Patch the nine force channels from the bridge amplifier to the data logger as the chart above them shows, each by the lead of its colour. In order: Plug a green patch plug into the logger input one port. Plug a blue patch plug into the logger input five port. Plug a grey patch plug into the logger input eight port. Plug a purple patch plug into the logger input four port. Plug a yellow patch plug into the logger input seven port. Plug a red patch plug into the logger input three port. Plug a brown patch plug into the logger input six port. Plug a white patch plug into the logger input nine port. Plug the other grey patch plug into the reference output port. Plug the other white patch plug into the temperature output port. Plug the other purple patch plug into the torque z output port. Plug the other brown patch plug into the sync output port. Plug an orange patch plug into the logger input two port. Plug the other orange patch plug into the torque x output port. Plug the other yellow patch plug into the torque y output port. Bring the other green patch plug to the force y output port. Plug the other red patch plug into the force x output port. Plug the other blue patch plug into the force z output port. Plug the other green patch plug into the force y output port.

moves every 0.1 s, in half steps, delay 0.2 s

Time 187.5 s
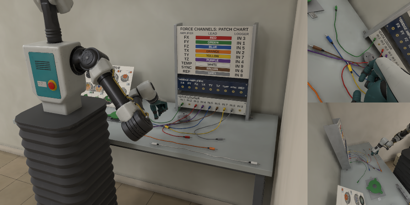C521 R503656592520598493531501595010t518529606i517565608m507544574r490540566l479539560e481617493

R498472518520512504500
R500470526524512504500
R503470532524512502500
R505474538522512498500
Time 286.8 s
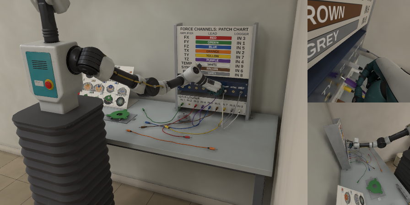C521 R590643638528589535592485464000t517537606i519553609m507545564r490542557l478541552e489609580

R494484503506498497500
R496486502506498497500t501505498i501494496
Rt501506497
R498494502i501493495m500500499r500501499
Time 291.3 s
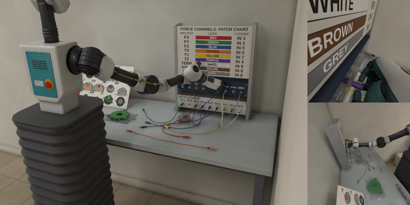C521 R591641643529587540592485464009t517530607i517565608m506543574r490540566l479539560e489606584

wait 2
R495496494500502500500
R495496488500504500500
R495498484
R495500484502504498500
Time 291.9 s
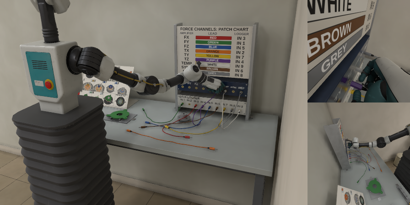C521 R591641643530587540592485464009t517530607i517565608m506543574r490540566l479539560e489607583

R495498484502504498500
R495498486500504500500
hold
R498496496500502500500
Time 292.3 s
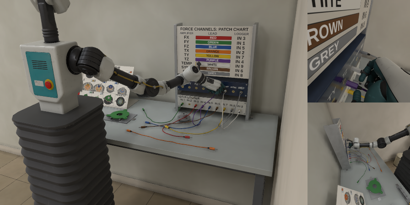C521 R590641640531586539591485461009t517530607i517565608m506543574r490540566l479539560e489609581

hold
R496496498
hold
hold
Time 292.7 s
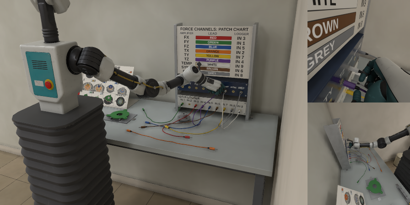C521 R591641639532587539590485460009t517530607i517565608m506543574r490540566l479539560e489609581

Rt500504500i500495500
hold
Rt500504500i501495500
Ri501495500
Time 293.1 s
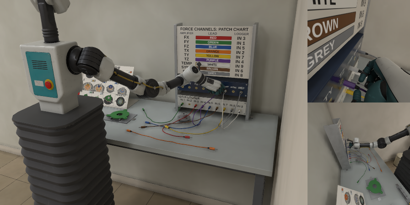C521 R590642639532587539590485460007t517531607i518562608m506543574r490540566l479539560e489610580

Rt500502500i501495500
Rt500498500i500495500
Rt500496500i500495500
Rt500499499i500499499
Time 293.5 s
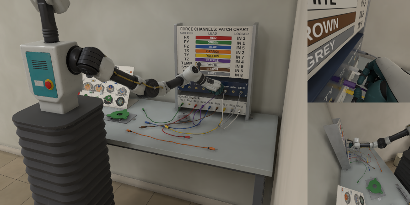C521 R590642639532587539590485460000t517535607i519556608m506543574r490540566l479539560e489610581

Rt501504498i501498498m500500499r500500499l500500499
Rt500505500i500497500m500501500r499500500l499500500
Rt500504500m500500501r500500501l500500501
Rt499500500i499500500m500500501
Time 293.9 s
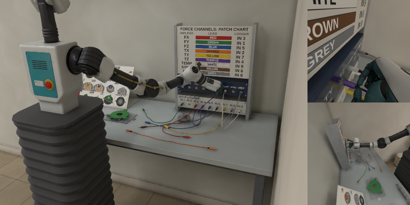C521 R590642639532587539590485460000t518535606i519554607m506543574r490540566l479539559e489610581

Rt501504498i501496497m500500499r500500499l501500499
Rt501505498m500500497r500500497l501500497
Rm500500497
Ri501495498m500500497r500500497l500500497
Rt501506497i501495497m500500497r500500497
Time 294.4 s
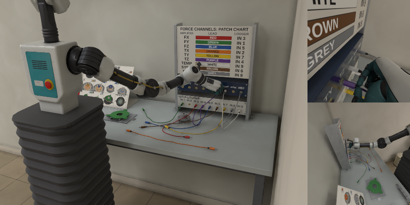C521 R590642639532587539590485460000t517536606i519553608m506544572r490540565l479539558e489610580

Rt501505498i501495498m500500497r500500497l500500498
Rt500504498i500496498m500500497r500500497l501501498
Rm500500497l501501498
Rm500500497r500501498l500501498
R498496500i501496498m500501498
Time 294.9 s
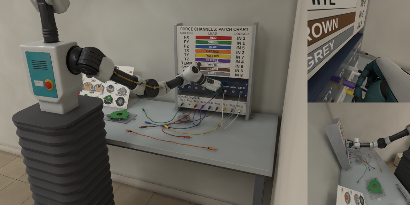C521 R590641639532587539590485460000t518536606i519552608m506544568r490540561l479539555e489610580

Rr500501499l500501499
Rr500501499
Rt501505498i501495497
Rt501506498m500500499r499501499l500500499
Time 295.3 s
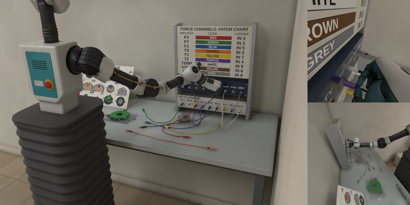C521 R591641639532587539590485460000t517536606i519553608m506545565r490541559l479541553e489609581

Rt501507497i501494496m500500498r499501498
Rt501508496i501493495l500501499
Rt501509496i501492495r500501498
R496494500
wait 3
R496494504
R497494510
R499494516
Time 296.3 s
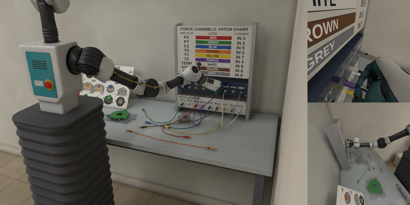C521 R590641639532587539590485460000t517536607i519553608m506545563r490543556l478542551e489609581

R500494520
R500494524
R501494528
hold
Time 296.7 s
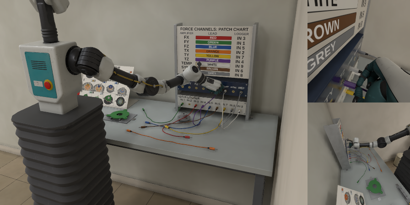C521 R591641639532587538590485459000t516537606i519553608m506545563r490543556l478542551e489607583

R502494526
hold
hold
hold
